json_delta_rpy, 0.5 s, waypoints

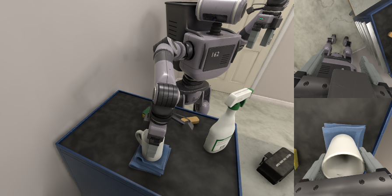R 472 -630 1040, -7 -10 -99, 83 -56 0, 81. L 341 -24 1295, 0 0 -100, 0 -100 0, 94. Camera 758 -800 1467, -73 36 -58, 42 91 3

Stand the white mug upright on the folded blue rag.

{"right": {"position": {"x": 0.0, "y": 0.0, "z": -10.0}, "rotation": {"roll": -0.1, "pitch": -0.1, "yaw": -0.1}, "grip": 0.76}, "left": {"position": {"x": -0.3, "y": 0.6, "z": -0.7}}}
